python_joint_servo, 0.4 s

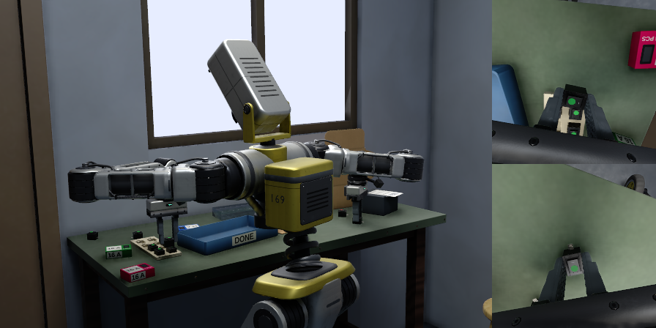R joints 100 135 -103 113 -99 88 142, 118 -568 23, 0 0 -100, -28 96 0, 23. L joints 90 45 -91 130 -91 89 62, 319 135 70, 0 0 -100, 39 92 0, 30. Torso joints 332. Base. Camera -998 1183 557, 68 -72 -16, -73 -68 -3
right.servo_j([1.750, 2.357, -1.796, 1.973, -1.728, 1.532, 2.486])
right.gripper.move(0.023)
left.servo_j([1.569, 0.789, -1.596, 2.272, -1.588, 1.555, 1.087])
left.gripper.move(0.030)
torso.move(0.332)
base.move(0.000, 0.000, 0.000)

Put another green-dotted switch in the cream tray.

right.servo_j([1.772, 2.361, -1.802, 1.972, -1.738, 1.547, 2.483])
right.gripper.move(0.017)
left.servo_j([1.615, 0.667, -1.577, 1.973, -1.530, 1.582, 0.400])
left.gripper.move(0.024)
